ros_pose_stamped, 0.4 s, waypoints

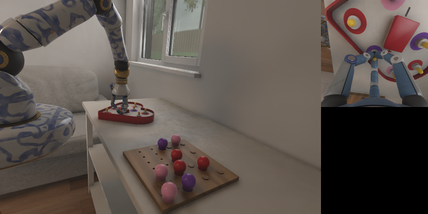R 434 309 56, 0 1 -100, 100 -6 0, 5, tips 0 -10 146, 9 5 146, -10 6 145. Camera 287 -603 352, 36 89 -27, 93 -36 8
pose: {position: {x: 0.4337, y: 0.3089, z: 0.0558}, orientation: {x: -0.728, y: -0.685, z: -0.005, w: 0.003}}
gripper: {position: 0.0050}
thumb: {thumb_x: 0.0000, thumb_y: -0.0100, thumb_z: 0.1458}
index: {index_x: 0.0087, index_y: 0.0047, index_z: 0.1457}
middle: {middle_x: -0.0101, middle_y: 0.0056, middle_z: 0.1450}

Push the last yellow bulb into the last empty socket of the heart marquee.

pose: {position: {x: 0.4331, y: 0.3075, z: 0.0468}, orientation: {x: -0.728, y: -0.685, z: -0.002, w: 0.004}}
gripper: {position: 0.0209}
thumb: {thumb_x: 0.0000, thumb_y: 0.0121, thumb_z: 0.1322}
index: {index_x: -0.0189, index_y: -0.0110, index_z: 0.1241}
middle: {middle_x: 0.0159, middle_y: -0.0092, middle_z: 0.1254}
